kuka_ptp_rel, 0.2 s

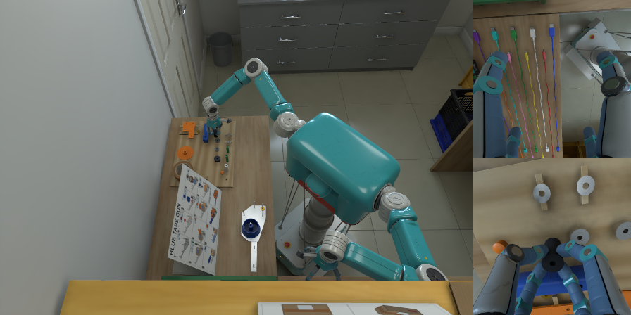R joints 92 129 -127 103 101 -58 -10, 185 -664 49, -1 1 -100, 99 -12 -1, 19, tips 0 -16 123, 17 0 123, 0 17 123, -16 0 123. L joints 100 70 -65 112 -65 101 -23, 390 234 305, 0 0 -100, 0 -100 0, 126, tips 0 73 123, 73 0 123, 0 -73 123, -73 0 123. Torso joints 405. Camera 773 310 1476, -33 -44 -83, -75 66 -5

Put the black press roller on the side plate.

R: PTP_REL {A1 0.01, A2 -0.15, A3 -0.07, A4 -0.09, A5 0.06, A6 0.05, A7 -0.48}
R: GRIP(4.3)
